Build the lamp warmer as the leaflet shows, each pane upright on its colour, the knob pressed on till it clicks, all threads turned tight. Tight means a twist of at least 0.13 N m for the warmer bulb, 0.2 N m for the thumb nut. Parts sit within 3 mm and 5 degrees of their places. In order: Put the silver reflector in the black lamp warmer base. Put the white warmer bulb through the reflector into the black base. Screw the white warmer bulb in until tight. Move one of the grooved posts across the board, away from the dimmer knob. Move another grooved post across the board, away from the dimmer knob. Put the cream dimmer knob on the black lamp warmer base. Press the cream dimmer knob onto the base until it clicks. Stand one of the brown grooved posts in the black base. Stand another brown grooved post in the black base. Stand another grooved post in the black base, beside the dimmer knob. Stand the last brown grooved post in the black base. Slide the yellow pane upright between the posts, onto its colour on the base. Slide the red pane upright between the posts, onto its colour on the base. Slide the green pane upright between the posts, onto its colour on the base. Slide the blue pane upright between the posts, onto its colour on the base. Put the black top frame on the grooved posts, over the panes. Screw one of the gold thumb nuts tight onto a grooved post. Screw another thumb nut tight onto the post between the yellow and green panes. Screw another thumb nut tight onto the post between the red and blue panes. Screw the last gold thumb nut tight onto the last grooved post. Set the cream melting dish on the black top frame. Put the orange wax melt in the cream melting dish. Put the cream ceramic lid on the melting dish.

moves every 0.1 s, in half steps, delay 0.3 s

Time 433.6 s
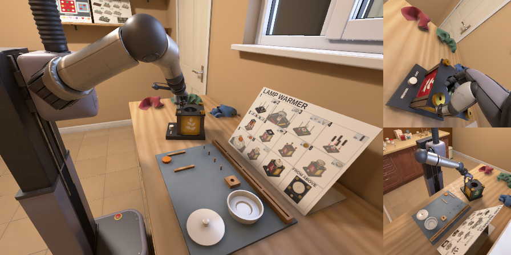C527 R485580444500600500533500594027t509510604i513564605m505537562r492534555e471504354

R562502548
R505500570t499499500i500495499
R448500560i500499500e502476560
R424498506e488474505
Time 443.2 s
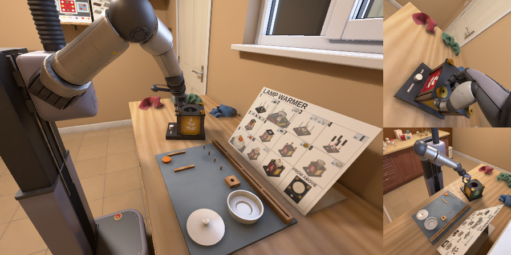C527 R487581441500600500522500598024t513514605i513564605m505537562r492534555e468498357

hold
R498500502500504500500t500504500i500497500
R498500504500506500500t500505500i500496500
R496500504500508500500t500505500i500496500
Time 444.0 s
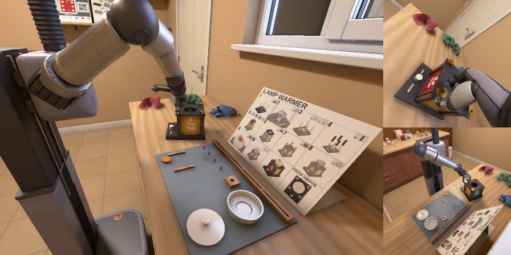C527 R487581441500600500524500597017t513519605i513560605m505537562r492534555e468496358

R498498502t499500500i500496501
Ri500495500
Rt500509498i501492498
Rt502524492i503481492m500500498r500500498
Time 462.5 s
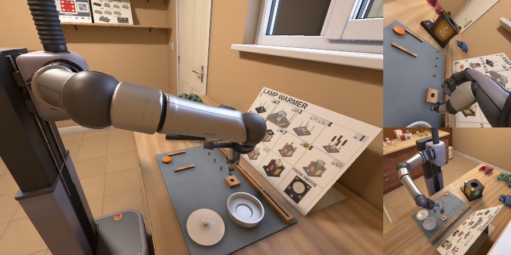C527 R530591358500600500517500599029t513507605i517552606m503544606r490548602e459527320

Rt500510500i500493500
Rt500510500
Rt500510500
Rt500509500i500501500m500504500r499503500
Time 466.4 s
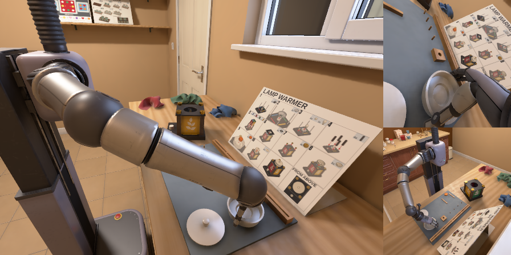C527 R536610334500600500559500581081t513480598i517598598m503600599r489600596e458534319

Ri500498502m500496503r500496503
Ri500497502m500495502r500496503
Ri500501500m500495502r500495502
Rm500495501r500493501
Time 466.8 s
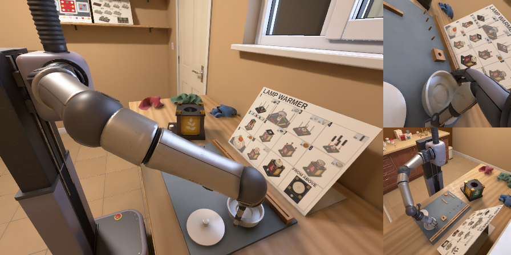C527 R536610334500600500559500581081t513478596i517594601m503594603r489594600e458534319

Rm500496501r500494500
R498498500m500499500r500495500
Rt500504502i500494502m500499500r500499500
Rt500509504i500491503m500497500r500498500
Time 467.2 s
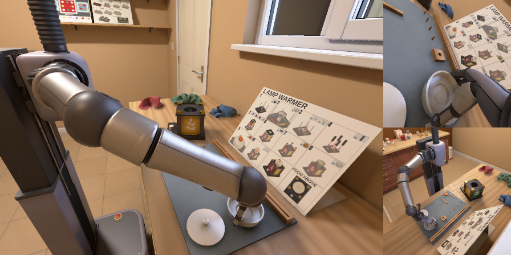C527 R536610334500600500559500581081t513477596i517596601m503588605r490587602e458534319

Rt500514506i500488504m500495501r500497500
Rt500512505m500494501r500496501
Rr500497501
Rt499509503r501496501
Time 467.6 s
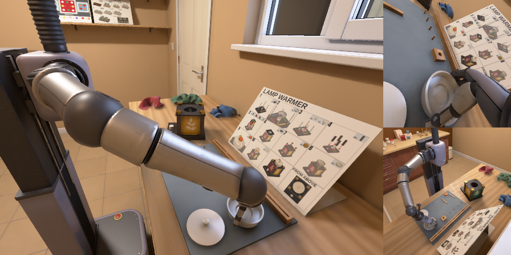C527 R536610334500600500559500581081t513481598i518592602m503587605r489585602e458534319

hold
Rt498508502i499489503m500493500
hold
hold
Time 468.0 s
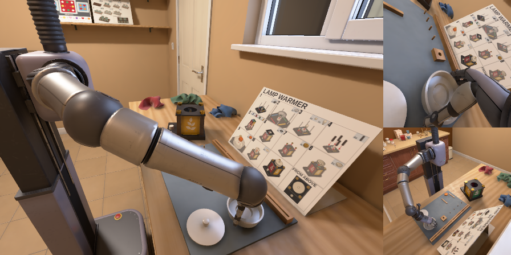C527 R536610334500600500559501581081t514484600i518592602m503588605r489585602e459534319

R498494502
R498486502t497507502m501493501r501495501
R498478502
R498470502
R498466502
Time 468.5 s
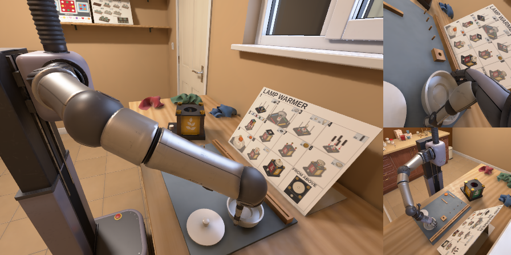C527 R536610334500600500559500581081t514484600i517591602m503587605r489585602e458534319

R498468502t497506502
R498476502
hold
hold
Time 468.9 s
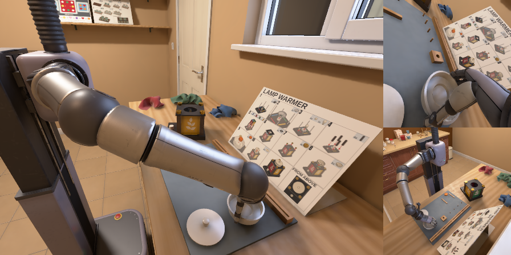C527 R536606334500600500559500581081t513483600i518591603m503587606r489584602e457532318

hold
hold
R497480510500498500500t497506501i499492502
R492462523500496500500
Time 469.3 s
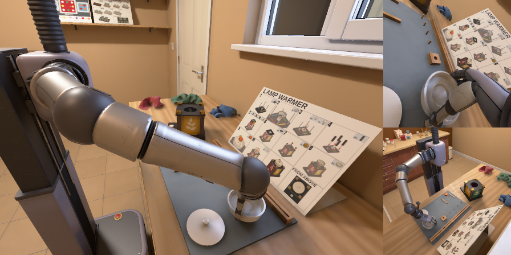C527 R536604334500600500559500581081t513482600i518590603m503587606r489584603e457532317

R483444547500492500500
R473434576500488500500
R466432607500482500500
R459430629500478500500e485482491
R454434644500476500500
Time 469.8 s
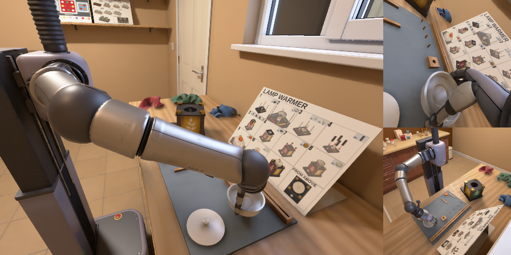C527 R535599338500600500557500582081t512482599i518589603m503586606r490584603e454529315

R453438650500476500500
R451444652500474500500t499506502
R451448654500474500500
R449452656500474500500
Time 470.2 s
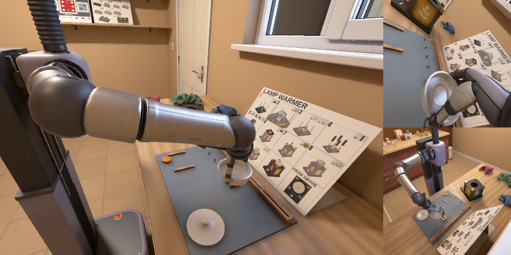C527 R529589358500600500547500588081t512482599i518589603m503586606r490584603e453526315

R449454656502474500500
R449458656502474500500e542456559
R449460656502474500500e545458569
R449462658500474500500e548460579
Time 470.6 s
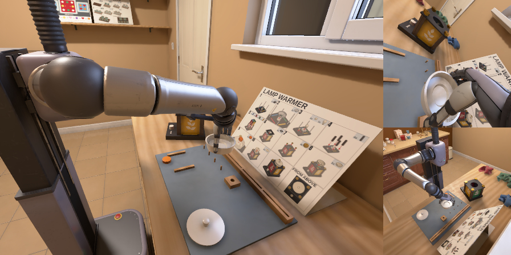C527 R522581383500600499534501594081t513482599i518589603m503586606r490584603e458518321

R449464658500472500500
R450466660500472500500
R450470660502472500500
R448474660502474500500
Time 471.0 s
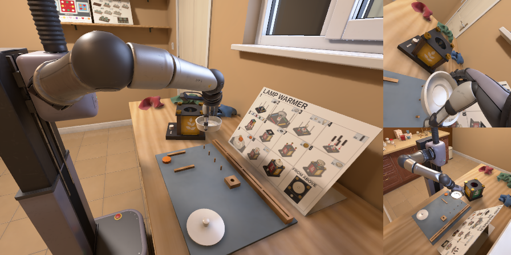C527 R514575408500600500520500598081t513482599i518589603m503586606r490584603e465511333

R447478656502474500500
R452486642500476500500
R459492621502480500500
R471502590502486500500
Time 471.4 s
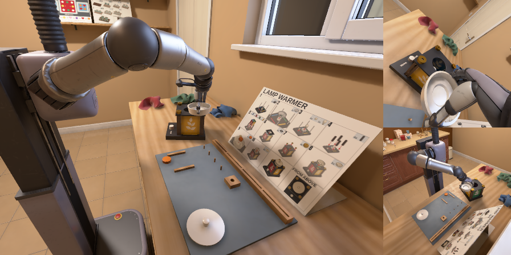C527 R506570433500600500504500600081t513482599i518589603m503586606r490584603e472506351

R478508560502490500500
R488508531
R493504515
hold
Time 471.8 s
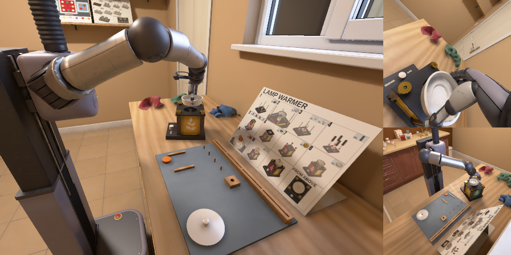C527 R500570452500600500494500600081t513482599i518589603m503586606r490584603e475507365

hold
hold
hold
hold
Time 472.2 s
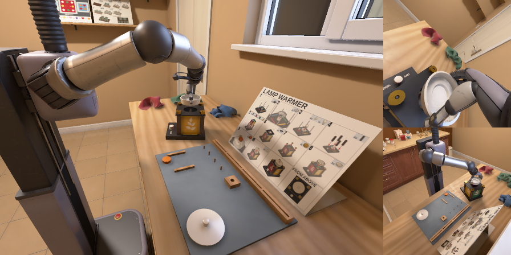C527 R500571455500600500492500600081t513482599i518589603m503586606r490584603e475507367

hold
hold
R496498498
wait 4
R498498504
R498498506498500504500t500507502i498494502
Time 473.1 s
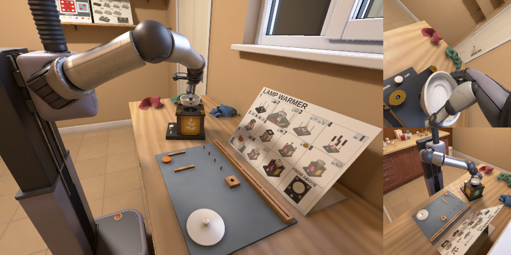C527 R499571455500600500492500600081t513482599i518589603m503586606r490584603e475507366

R499502508
R498506506498500504500
R498510504
R496512500
R496512500t497506502
R496512500
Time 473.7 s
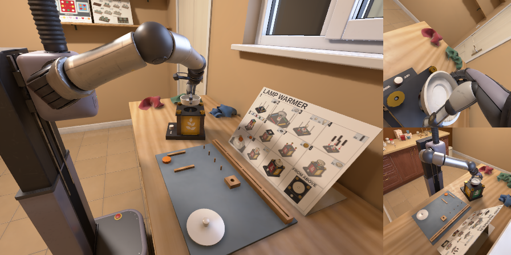C527 R500572456498600500492500600081t514483599i517590603m503586606r490584603e475508368

R498512500
R498514502
R498514502
R498514500e506516500
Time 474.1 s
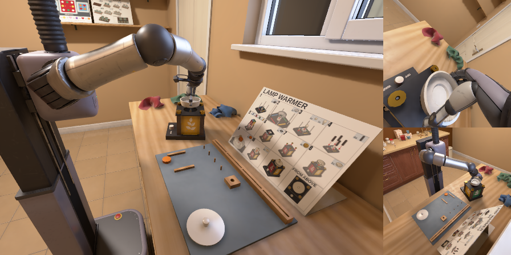C527 R500574455497600500492500600081t514482599i517590603m503586606r490584603e476509368

R496512500e504512498
R496512500t496506502i500492503
R498512500
R498512500
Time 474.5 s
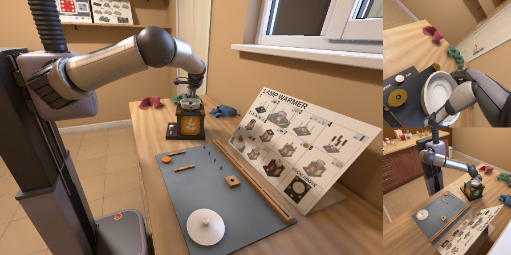C527 R500577456497600500492500600081t514482599i517590603m503586606r490584603e476511368

R498512502
R496510502
hold
R498494500
